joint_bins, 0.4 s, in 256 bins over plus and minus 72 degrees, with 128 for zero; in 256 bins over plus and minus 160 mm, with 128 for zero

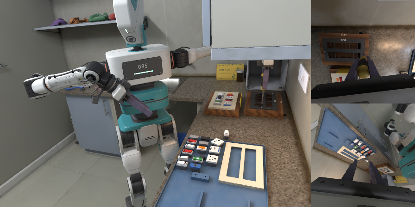R joints 97 52 -82 110 121 -66 -33, 421 -60 284, 0 67 -74, -100 0 0, 46. L joints 91 111 -80 87 89 -101 -144, 220 675 186, 0 0 -100, 87 -50 -1, 29. Torso joints 381. Base. Camera 1238 -209 666, -90 21 -39, 27 96 -11

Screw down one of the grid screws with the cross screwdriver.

128 128 128 128 128 128 128 91 128 128 129 128 129 127 219 0 127 128 128 128
